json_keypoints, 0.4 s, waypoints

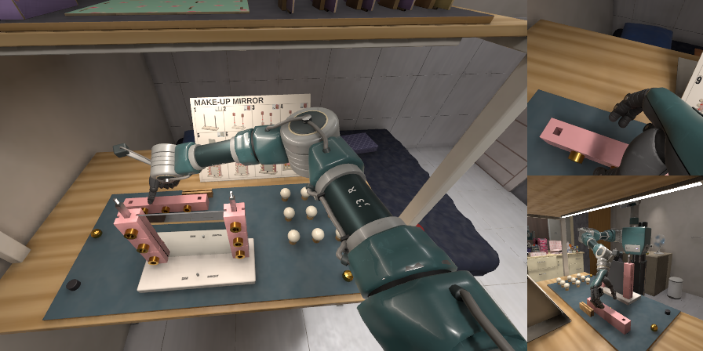R 641 166 96, -3 52 -85, 96 -22 -17, 59, tips 15 9 124, 24 84 125, 6 84 125, -10 40 66, -21 39 60. Base. Head -17 45. Camera 132 -25 593, 68 -21 -71, -29 -96 0
{"arm": {"points": [644.7, 103.3, 198.1, 602.5, 174.3, 102.4, 678.9, 157.1, 89.0], "thumb": [14.9, 9.4, 124.2], "index": [23.9, 83.6, 125.5], "middle": [6.1, 84.0, 125.0], "ring": [-9.7, 39.9, 66.2], "little": [-21.5, 38.7, 59.7]}, "base": [0.0, 0.0, 0.000], "head": [-0.299, 0.780]}

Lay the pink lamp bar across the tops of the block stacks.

{"arm": {"points": [644.1, 104.2, 174.8, 607.0, 174.0, 78.1, 673.1, 159.2, 66.5], "thumb": [14.9, 15.4, 124.2], "index": [23.9, 78.6, 125.5], "middle": [6.1, 79.0, 125.0], "ring": [-9.7, 40.1, 65.3], "little": [-21.3, 38.6, 59.7]}}
